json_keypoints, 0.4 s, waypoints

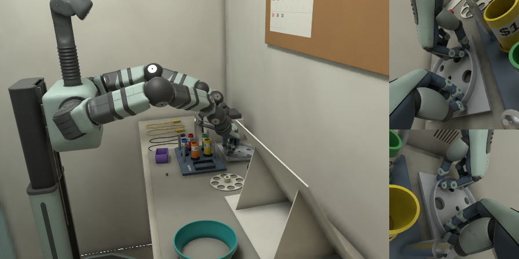R 622 -89 46, -7 -4 -100, 85 53 -8, 0, tips 14 32 103, 20 42 105, 6 42 104, -9 34 51. L 643 7 45, -3 7 -100, -50 86 8, 0, tips 13 -34 104, 21 -43 104, 4 -44 105, -9 -34 51. Base. Camera 280 -1307 620, 16 92 -35, 98 -18 -5
{"right": {"points": [629.7, -83.6, 165.9, 613.1, -94.2, 47.1, 630.0, -83.6, 45.5], "thumb": [13.5, 31.7, 102.9], "index": [19.9, 41.6, 104.9], "middle": [5.7, 42.0, 103.7], "ring": [-8.7, 33.9, 50.7]}, "left": {"points": [647.5, -1.8, 164.7, 638.4, 15.5, 45.8, 648.3, -1.8, 44.2], "thumb": [12.9, -34.4, 104.0], "index": [20.7, -43.3, 104.4], "middle": [4.2, -44.3, 104.8], "ring": [-8.5, -33.8, 51.1]}, "base": [0.0, 0.0, 0.000]}

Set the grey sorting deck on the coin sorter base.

{"right": {"points": [628.4, -83.6, 213.7, 611.6, -94.6, 94.9, 628.9, -83.7, 93.2], "thumb": [17.0, 58.9, 88.2], "index": [14.9, 25.8, 96.6], "middle": [4.2, 29.8, 95.2], "ring": [-8.7, 34.9, 48.7]}, "left": {"points": [646.3, -1.1, 211.6, 637.3, 16.5, 92.8, 647.4, -0.9, 91.2], "thumb": [17.9, -66.4, 84.7], "index": [16.1, -29.9, 97.4], "middle": [4.2, -28.7, 95.2], "ring": [-8.6, -33.8, 49.1]}, "base": [0.1, 0.0, 0.000]}
